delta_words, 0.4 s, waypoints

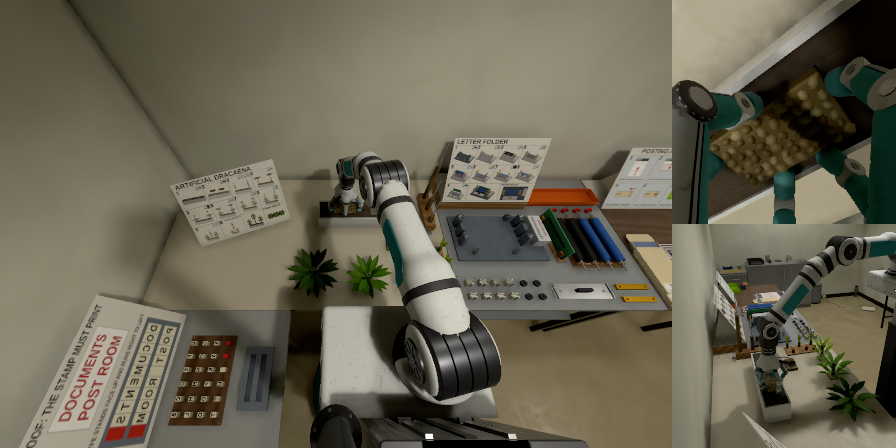R 44 955 704, 0 100 0, 0 0 100, 55, tips 0 -38 147, 55 -18 147, 20 28 146, -20 28 146, -55 -18 147. Base. Head 0 57. Camera 1048, 0 84 54, 100 0 0

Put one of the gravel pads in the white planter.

R down 2 away 1 tipaway 0 open 2t500499500i501500500m500501500r499500500l499500500 B500500500
